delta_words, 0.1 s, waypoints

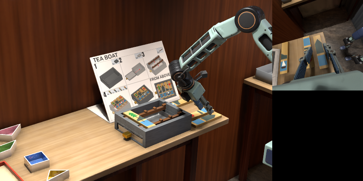R 312 874 1795, 49 78 39, 62 0 -78, 48. Base. Camera 943, 0 40 91, 100 -1 0

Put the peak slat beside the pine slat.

R right 3 down 11 near 1 tipaway 0 B500500500
